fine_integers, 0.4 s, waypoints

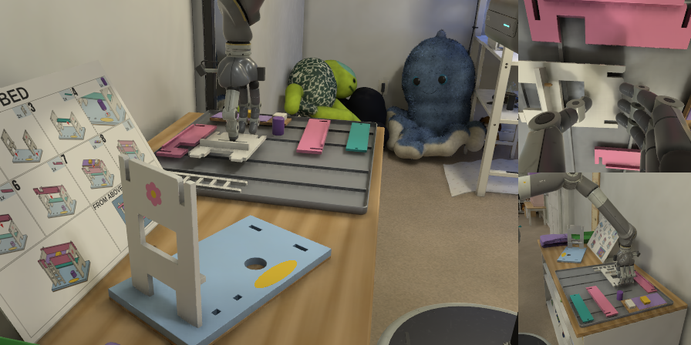R 675 -149 54, 1 6 -100, -7 -100 -6, 44, tips 0 -34 176, 30 33 178, 0 33 178, -30 33 178. Base. Camera 415 998 429, 16 -91 -39, -98 -18 1
67455,-14863,5367,-30803,1007,-86,4362,0,-3401,17608,3034,3291,17793,0,3291,17794,-3034,3285,17814,0,0,0

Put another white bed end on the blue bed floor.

65453,-9851,9522,-28285,6858,1077,2857,0,-1053,16834,3034,2143,17514,0,2143,17514,-3034,2082,17510,-4,0,1
